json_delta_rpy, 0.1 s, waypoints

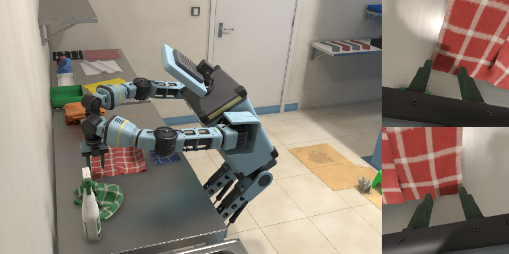R 665 -80 946, -1 -1 -100, 100 9 -1, 46. L 682 148 947, 0 -1 -100, -100 -7 0, 46. Base. Camera 737 1601 1887, -28 -84 -46, -95 30 3

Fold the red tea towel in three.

{"right": {"position": {"x": 0.9, "y": -0.7, "z": -28.7}, "rotation": {"roll": -0.1, "pitch": 0.0, "yaw": 0.2}}, "left": {"position": {"x": 0.9, "y": 0.1, "z": -27.7}, "rotation": {"roll": 0.2, "pitch": 0.1, "yaw": 0.2}}, "base": {"forward": 0.3, "left": -0.2, "turn_left": 0.0}}
